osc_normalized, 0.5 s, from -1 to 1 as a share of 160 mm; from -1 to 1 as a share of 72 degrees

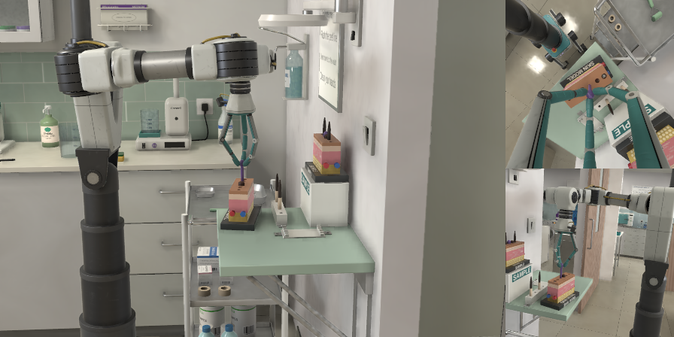R 394 100 174, 1 2 -100, 93 37 2, 11, tips 0 -11 198, 11 7 199, -10 6 198. Base. Camera 518 -1808 611, -5 97 -23, 100 5 0

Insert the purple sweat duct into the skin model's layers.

[0.000, 0.002, -0.150, 0.000, 0.000, 0.000, 1.00, 0.000, 0.000, 0.000, 0.000, 0.000, 0.000, 0.000, 0.000, 0.000, 0.000, 0.000, 0.000]
